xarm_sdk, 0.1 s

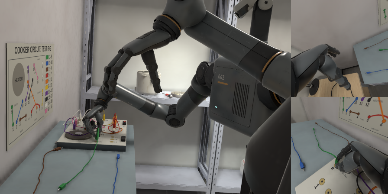R 488 -442 63, -16 47 -87, 98 19 -7, 0, tips 16 37 123, 24 57 124, 6 45 63, -14 43 56. L 546 184 372, 0 0 -100, -100 0 0, 96, tips 17 13 122, 29 -106 123, 6 -107 125, -18 -107 121. Base. Camera 769 811 468, -37 -91 -17, -93 36 8
right.set_servo_cartesian([487.7, -441.6, 62.7, -175.1, -29.3, 98.7])
right.set_gripper_position(0)
right.move_thumb(15.9, 36.9, 123.1)
right.move_index(24.4, 56.5, 124.1)
right.move_middle(5.6, 45.2, 63.3)
right.move_ring(-13.6, 42.8, 56.0)
left.set_servo_cartesian([546.3, 184.1, 372.4, -180.0, 0.0, -90.0])
left.set_gripper_position(850)
left.move_thumb(16.9, 12.7, 121.9)
left.move_index(29.1, -106.0, 123.5)
left.move_middle(5.6, -106.9, 124.6)
left.move_ring(-18.0, -107.0, 121.0)
base.move(0.0, 0.0, 0.0)

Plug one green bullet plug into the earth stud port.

right.set_servo_cartesian([487.8, -441.3, 59.1, -175.0, -29.2, 98.6])
right.set_gripper_position(5)
right.move_thumb(20.4, 58.7, 114.3)
right.move_index(22.4, 35.8, 114.2)
right.move_middle(5.6, 45.2, 63.2)
right.move_ring(-13.4, 42.4, 56.2)
left.set_servo_cartesian([547.0, 183.7, 372.2, -180.0, 0.0, -90.0])
